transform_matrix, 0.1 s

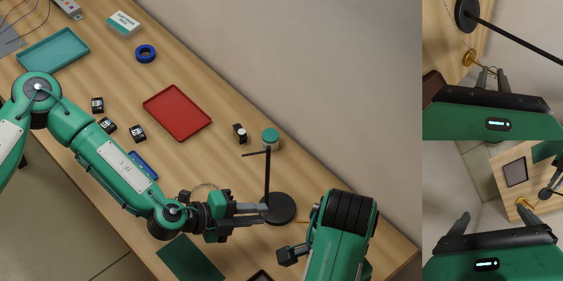R 678 -141 355, 0 0 -100, 0 100 0, 110. L 709 145 141, 93 -23 -30, 34 17 92, 23. Camera 289 -530 1438, 26 55 -79, 88 -47 -4
right matrix: -1.000 0.001 -0.002 0.678 0.001 1.000 -0.001 -0.141 0.002 -0.001 -1.000 0.355; gripper: 0.110
left matrix: 0.158 0.345 0.925 0.709 0.960 0.168 -0.226 0.145 -0.233 0.924 -0.304 0.141; gripper: 0.023

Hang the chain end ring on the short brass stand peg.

right matrix: -1.000 0.001 -0.001 0.678 0.001 1.000 0.000 -0.140 0.001 0.000 -1.000 0.355
left matrix: 0.250 0.227 0.941 0.718 0.950 0.132 -0.284 0.119 -0.189 0.965 -0.182 0.148; gripper: 0.021
